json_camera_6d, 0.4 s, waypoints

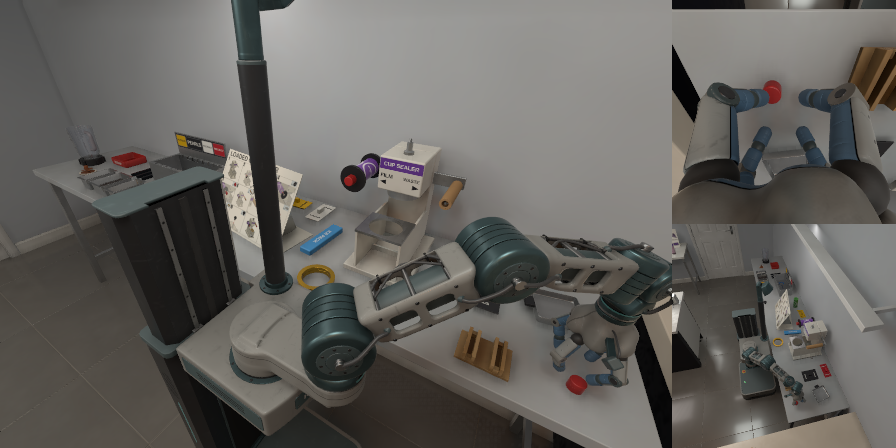R 519 294 648, 3 81 58, -24 -56 79, 59, tips 0 -39 157, 39 0 158, 0 39 157, -39 0 157. Base. Camera 647, 2 -86 -52
{"arm": {"position": [0.519, 0.294, 0.648], "rotation": [-0.970, 0.168, -0.176, -0.241, -0.561, 0.792], "gripper": 0.059, "thumb": [0.000, -0.039, 0.157], "index": [0.039, 0.000, 0.158], "middle": [0.000, 0.039, 0.157], "ring": [-0.039, 0.000, 0.157]}, "base": [0.000, 0.000, 0.000]}

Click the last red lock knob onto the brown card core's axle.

{"arm": {"position": [0.530, 0.313, 0.635], "rotation": [-0.971, 0.115, -0.212, -0.240, -0.504, 0.829], "gripper": 0.060, "thumb": [0.000, -0.039, 0.157], "index": [0.039, 0.000, 0.158], "middle": [0.000, 0.040, 0.157], "ring": [-0.040, 0.000, 0.157]}, "base": [0.000, 0.000, 0.000]}
